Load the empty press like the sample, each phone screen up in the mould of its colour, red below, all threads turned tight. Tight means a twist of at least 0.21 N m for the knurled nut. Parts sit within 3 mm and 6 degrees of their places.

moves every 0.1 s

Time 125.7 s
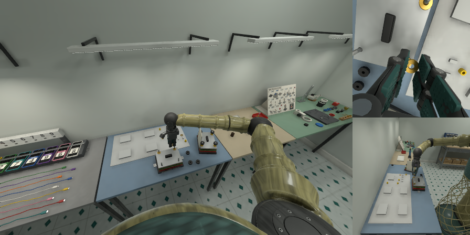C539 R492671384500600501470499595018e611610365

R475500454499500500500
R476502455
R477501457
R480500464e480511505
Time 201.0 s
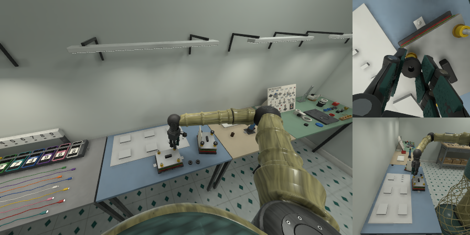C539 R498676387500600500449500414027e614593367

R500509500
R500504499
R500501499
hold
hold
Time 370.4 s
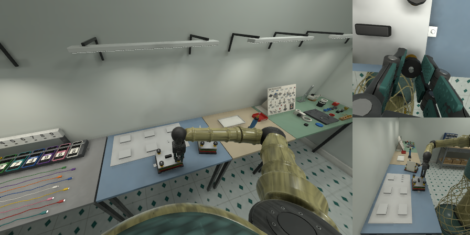C539 R505679363501600500600499503027e625617354

R500500500500525501500e501506496
R500499500500525501500
R500499500500520500500
R500499500500513500500
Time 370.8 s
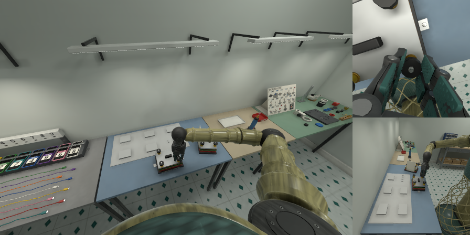C539 R505679363501600500595499468027e625619353

R500499500500510500500
R500499500500509500500
R500499500500509500500
R500499500500509500500e501505498
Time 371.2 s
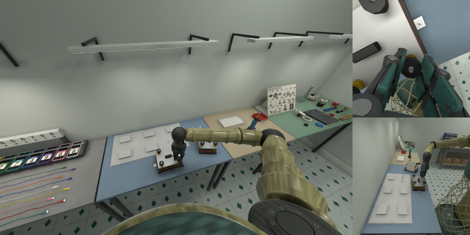C539 R505679363500600500589499455027e625619352

R500499500500509500500
R500499500500509500500
R500499500500509500500
R500499500500509500500
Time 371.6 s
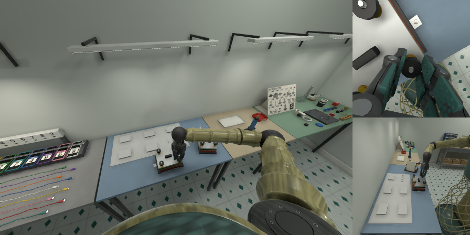C539 R505679363500600500583499444027e625621352

R500499500500509500500
R500499500500509500500
R500499500500509500500
R500499500500509500500
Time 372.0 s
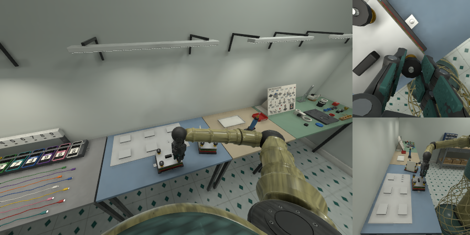C539 R505679363500600500575499434027e625621352

R500499500500509500500
R500499500500509500500
R500499500500509500500e500505497
R500499500500509500500
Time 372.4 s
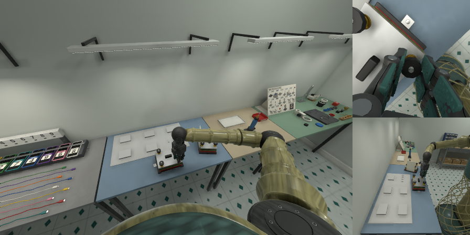C539 R505679363500600500566499425027e625622351

R500499500500510500500
R500500500500497500500
hold
hold
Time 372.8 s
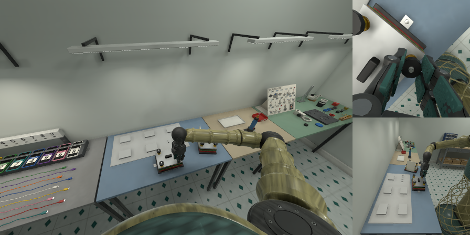C539 R505679363500600500565499424027e625622351

hold
hold
R500500500500506500500
R500500500500512500500
R500500500500509500500
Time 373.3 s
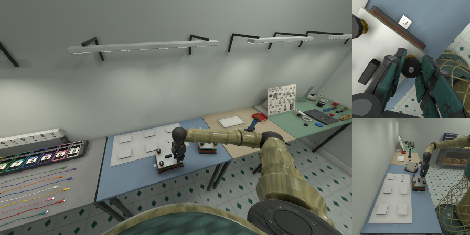C539 R505679363500600500558499419027e625623351

hold
hold
R500500500500509500500
R500500500500515500500e499505498
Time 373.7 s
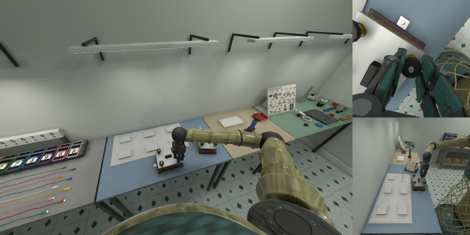C539 R505679363500600500552499415027e625623351

R500500500500511500500
hold
hold
R500500500500501500513
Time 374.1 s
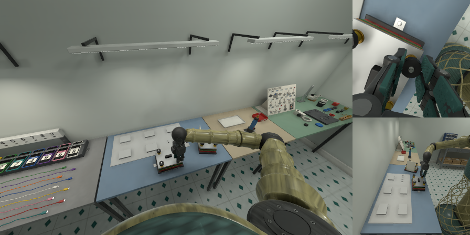C539 R505679363500600500544500410027e625624350

hold
hold
hold
R499498499
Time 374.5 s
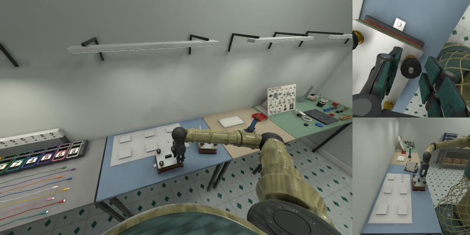C539 R505679363500600500543500410040e625624350

R499491500500499500500
R499485501500496500503
R498485504500487500500
R497488507500478500500e497494505
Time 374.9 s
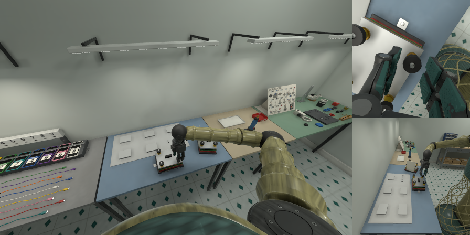C539 R505674364500600500552500414043e625621352

R497493510500470500500e496495505
R496499512500465500500e495493506
R495500513500463500500e495492507
R495500512500462500500e496493506
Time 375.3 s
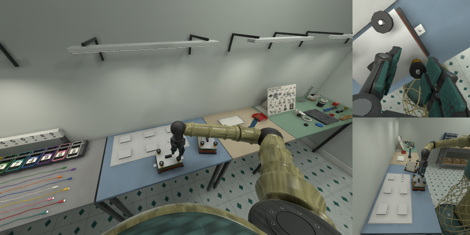C539 R503673369500600499587500451043e623618354

R496500512500462500500e495493506
R496499513501462500500e495493506
R496500513501462500500e495493506
R496500513500462500500e495492506
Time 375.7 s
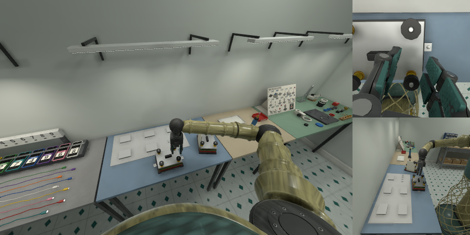C539 R501672375500600500600500507043e621615357

R496500513500462500500e495493505
R496500513500462500500e495494505
R495500512500461500500e495493506
R495500512500461500500e495493506
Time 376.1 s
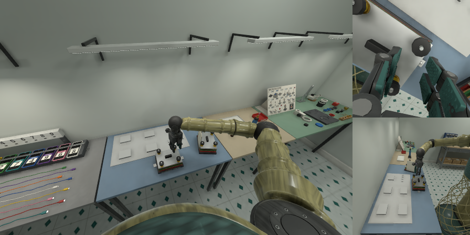C539 R500673380500600499579500562043e618612360

R496499513500463500500e495494505
R496500513500464500500e496496504
R496505510501469500500
R497510508501475500500
